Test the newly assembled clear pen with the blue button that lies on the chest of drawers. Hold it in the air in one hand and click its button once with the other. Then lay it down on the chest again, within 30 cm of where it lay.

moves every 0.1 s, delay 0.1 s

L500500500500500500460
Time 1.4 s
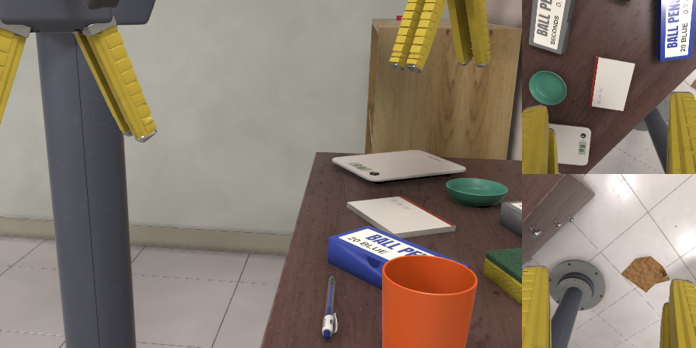C516 R461532375500600500418500442110e377478393 L565523459500600500418500442110e579479543

L498502496500501500460
L493506491500503500460
L487512483500507500500
L482518476500510500500
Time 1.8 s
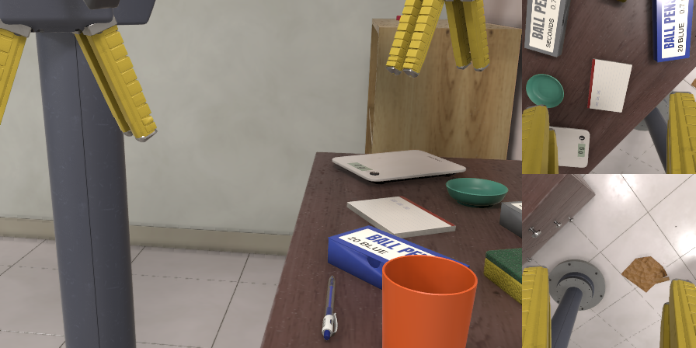C516 R461532375500600500418500442110e377478393 L563525457500600500417500445106e578479542

L478522470500511500460
L475525467500512500460
L474526465499514500460e480526464
L473528464499514500460e477528464
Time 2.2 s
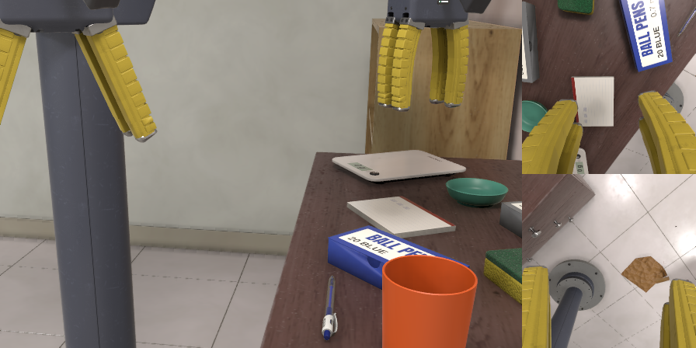C516 R461532375500600500418500442110e377478393 L554535444499600501408500460056e573486529

L474528464499514499473e476526465
L474528464499513499500e474523466
L474529465499513500500e472523467
L474529466499513500500e470523468
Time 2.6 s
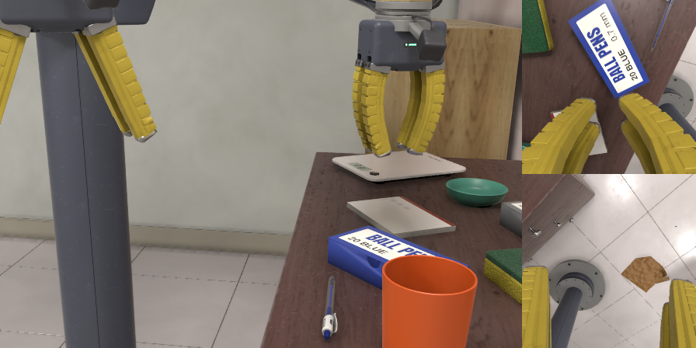C516 R461532375500600500418500442110e377478393 L543546429500600500402500479024e563497514

L475531467499513499500
L476531467499513499500
L476533467499513500500
L477534468499512500500
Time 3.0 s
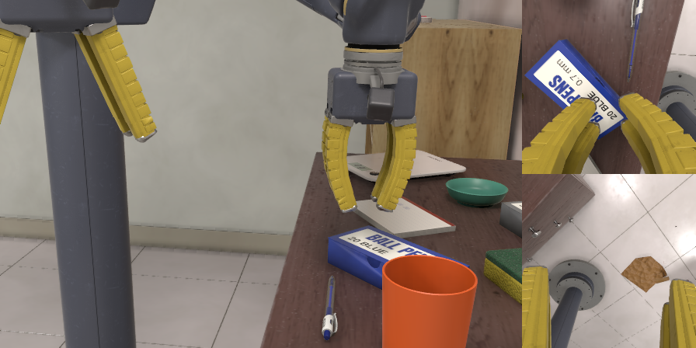C516 R461532375500600500418500442110e377478393 L533559415499600501400499498024e550506501

L480535473499510499500
L485533479499508499500
L490527486499506499500
L495521492
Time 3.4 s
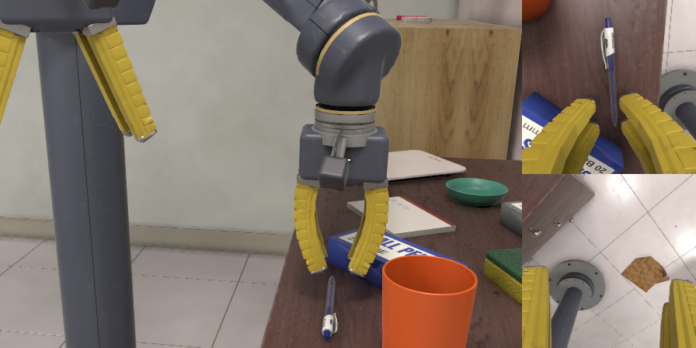C516 R461532375500600500418500442110e377478393 L525574404499600501401499512024e535512490

L499513497
hold
hold
hold
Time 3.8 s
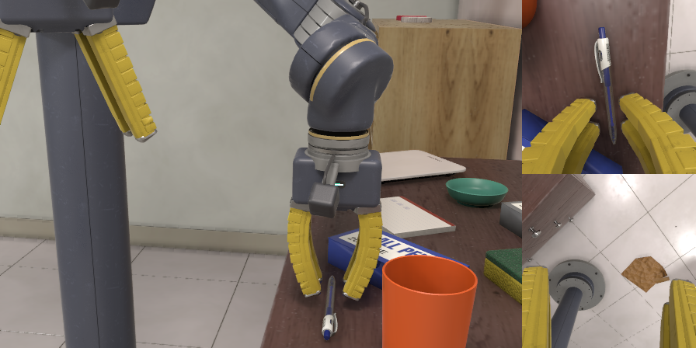C516 R461532375500600500418500442110e377478393 L524578403500600500401500514024e532514489

hold
L500501500
L500503499500501500500
L499504499
L499504499
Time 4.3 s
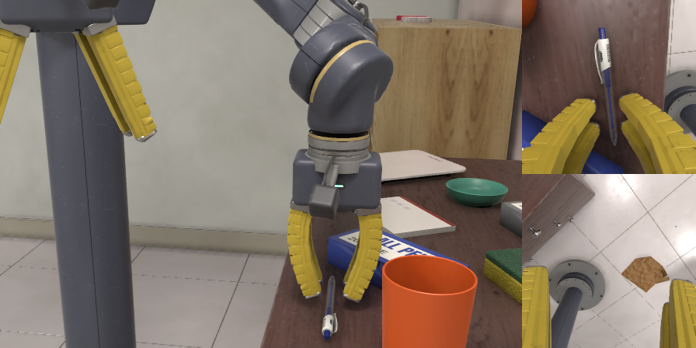C516 R461532375500600500418500442110e377478393 L524579403500600500401500514024e532514489

L499504499
L499505499
L499505499
L500505500500501500500
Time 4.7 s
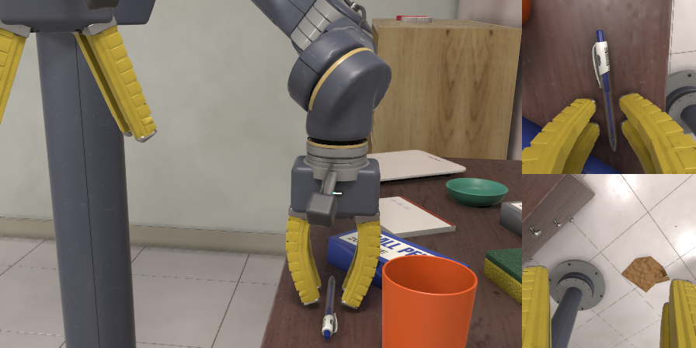C516 R461532375500600500418500442110e377478393 L523581402500600500401500515024e530514488

L500506500
L499506500
L500500500500500500496
hold
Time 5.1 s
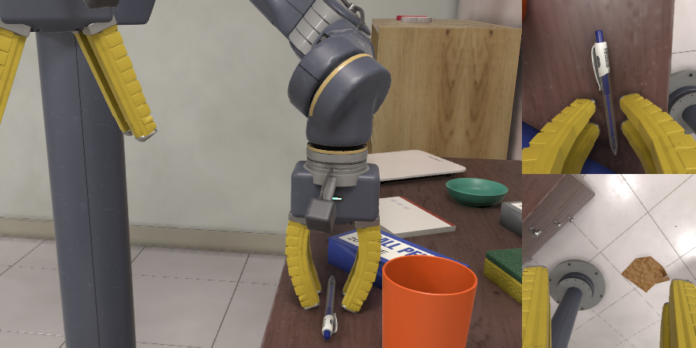C516 R461532375500600500418500442110e377478393 L524582402500600500401500515024e530515488

hold
L499500500
hold
hold
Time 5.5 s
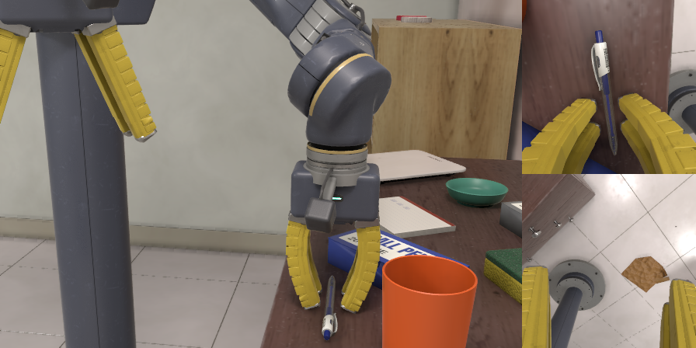C516 R461532375500600500418500442110e377478393 L523582402500600500401500515022e530515488

L500503500500500500478
L500506500
L500506500
hold
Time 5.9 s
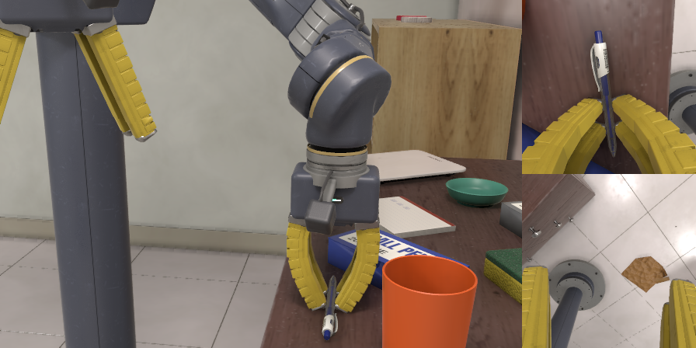C516 R461532375500600500418500442110e377478393 L523582402500600500401500516008e530515488

hold
R506502503502500498460 L500494500
R513503508504500495460 L500482501
R522506514507500491460 L501468502499501501500
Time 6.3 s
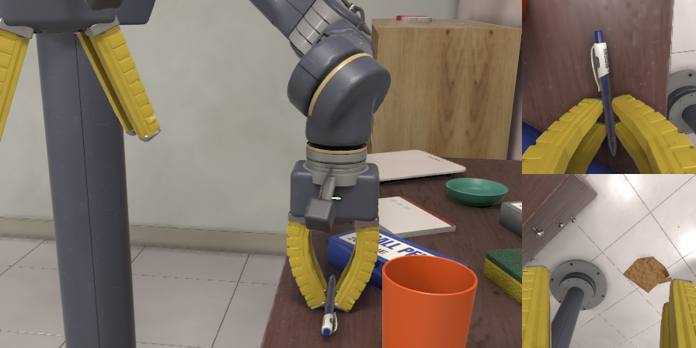C516 R463532376502600502418503442110e377479393 L523581402500600500401500515007e530515488

R530507518510500488500 L504462506498503501500
R536509521512500486460 L511465514496508503500
R538509523512500485460 L517471522494512504500
R538509524512500484460 L520481527492515506500
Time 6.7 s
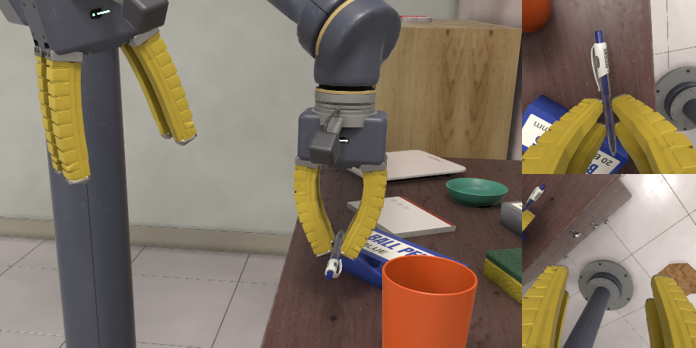C516 R475535383519597516421525444076e381486395 L526566407498600495403499523007e538511493

R539509524513500484460e512532512 L520488528492516506500
R539509524513500484460e514534514 L520493528492516505500
R540510525512500484460 L520496528492515505500
R540510525512500484460 L520498528492515505500
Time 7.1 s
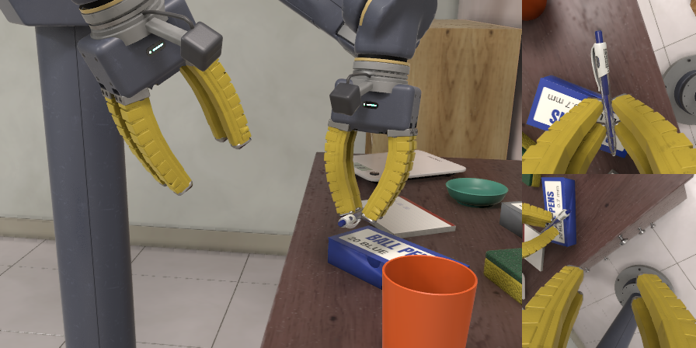C516 R492539394539586533429551451048e386498400 L534561418488598485411496545007e551514510

R541510525513500484460 L520500528492516505500
R541510526513501485500 L519501527492516505500
R542511527512501485500 L519502527492515505500
R543512528512501484500 L518502525492514505500
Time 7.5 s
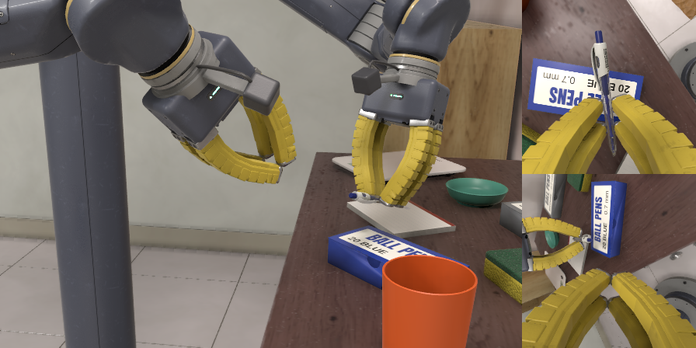C516 R509543404556568548443573463000e395511407 L542561430477595477423497564007e558517527

R543513528512500485500 L515502522493512504500
R539513526510500488500 L511502516495509503500
R533511522507501491500 L507502511497506502500
R524509517504501494500 L504501506
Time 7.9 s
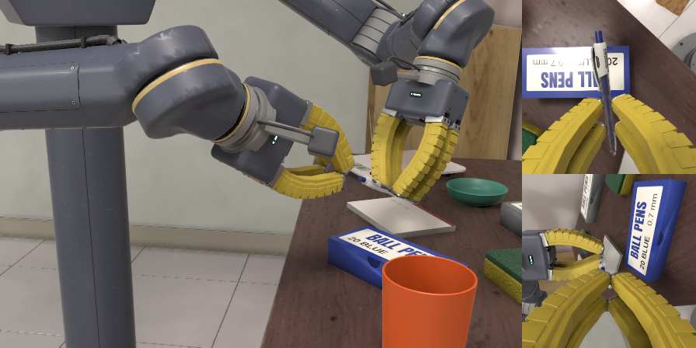C516 R526548416567547557458588476000e408522419 L548562438468591473435500576007e561519539

R516507512502501496500
R508504506
hold
R500499500500500500500
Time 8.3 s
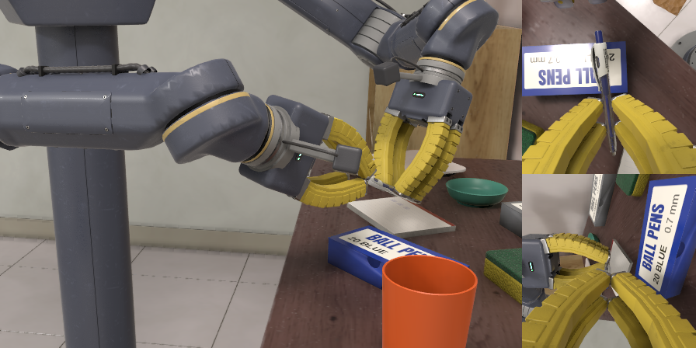C516 R532551420570542558463590479000e413525424 L549562439468591473436500576007e562520540

R500500500
hold
R501500500
R504502503
R509504507
R511506509
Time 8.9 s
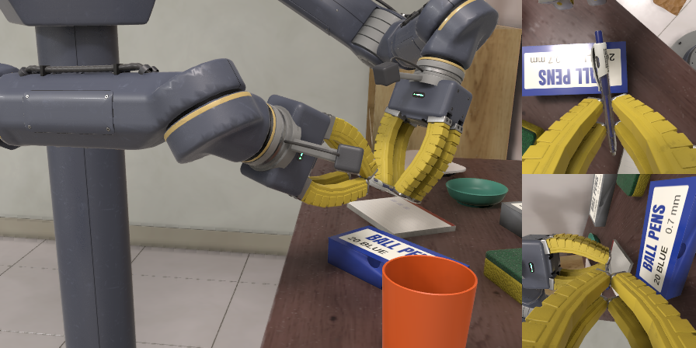C516 R533551420570542558463590479000e414525424 L549562439468591473436500576007e562520540

R511506509
R508505507
R506504505
R505503504
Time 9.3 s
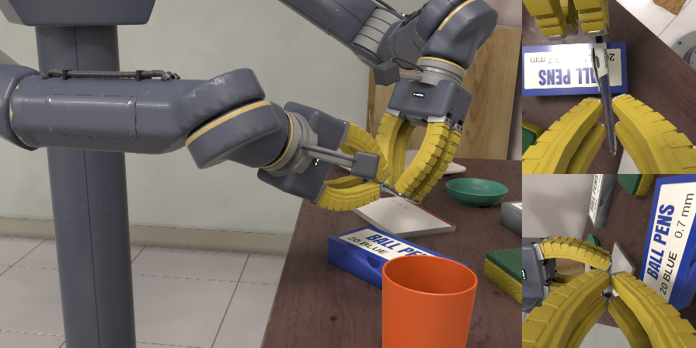C516 R537553424570542558463590479000e418525427 L549562439468591473436500576007e562519540

R504502504
hold
R501501501
R498499498
